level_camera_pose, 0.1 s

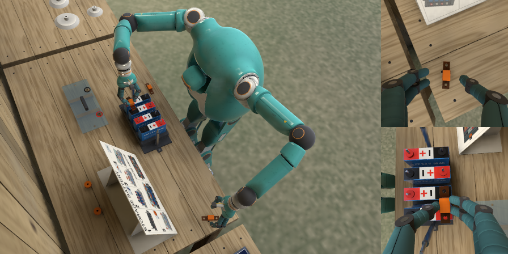R -130 1338 961, 17 94 -31, -87 -1 -49, 16, tips 0 -16 145, 12 17 146, -12 17 146. L 263 1423 455, -37 93 -2, -4 0 100, 57, tips 0 38 145, 12 -37 146, -12 -36 146. Base. Camera 1493, 10 84 53, 99 -11 0
R467835490517594469413499451016t500500500i500500500m500500500 L566856364463593498496500600057t500500500i500500500m500500500 B500500500

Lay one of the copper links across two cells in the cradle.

R467834490516594469413499452001t500515493i500488495m500488495 L566857364463593498496501600058
